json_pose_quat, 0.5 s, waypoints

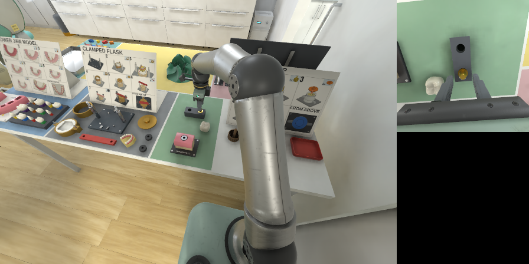R 562 282 77, 0 0 -100, 100 1 0, 40. Camera 5 166 605, 59 13 -80, 22 -98 0
{"arm": {"position": [0.562, 0.282, 0.077], "rotation": [0.002, 0.702, 0.712, -0.001], "gripper": 0.040}}

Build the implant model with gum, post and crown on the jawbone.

{"arm": {"position": [0.562, 0.281, 0.051]}}
